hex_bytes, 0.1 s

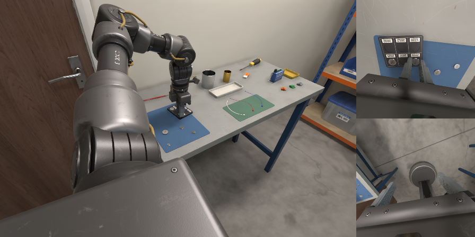R 353 251 118, 0 100 0, 40 0 -91, 110. L 9 522 658, 1 100 0, 40 0 -91, 19. Camera 545, 0 65 76, 100 0 0

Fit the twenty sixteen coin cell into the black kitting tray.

80080080080080080000080280080B800800800DC3
